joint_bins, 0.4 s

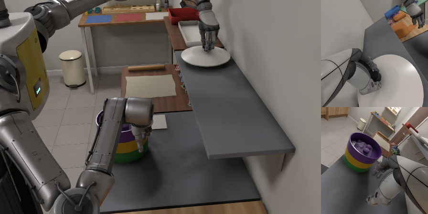R joints 34 48 -46 135 67 -71 -8, 452 -88 219, 0 0 -100, 9 100 0, 59, tips 12 13 134, 26 88 135, 7 89 135, -11 43 71. L joints 94 57 -89 58 140 -70 -63, 764 302 413, 0 0 -100, -25 97 0, 24, tips 15 -30 134, 26 -70 136, 6 -70 135, -11 -47 60. Torso joints 860. Base. Camera 464 -963 919, 6 84 -54, 100 -9 -3

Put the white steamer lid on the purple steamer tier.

128 128 128 128 128 128 128 146 128 128 128 128 128 128 128 128 128 128 128 128 129 130 128 131 127 130 131 22 128 128 128 128 128 128 128 128 128 128 128 128 128 128 128 128
